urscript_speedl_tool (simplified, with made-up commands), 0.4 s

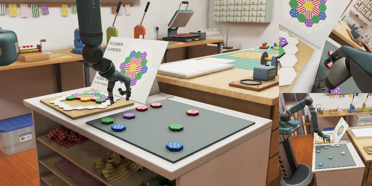R -81 338 1190, -2 99 14, 85 -5 52, 33, tips 16 13 125, 15 80 125, 7 43 74. Base. Camera 399, 0 25 97, 100 1 0

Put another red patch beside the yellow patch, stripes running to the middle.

speedl(in_tool([-0.034, 0.237, 0.011, 0.01, 0.14, 0.35]), a=5)
rq_move(167)
set_thumb([0.000, 0.000, 0.000])
set_index([0.000, 0.000, 0.000])
set_middle([0.000, 0.000, 0.000])
set_base([0.000, 0.000, 0.000])
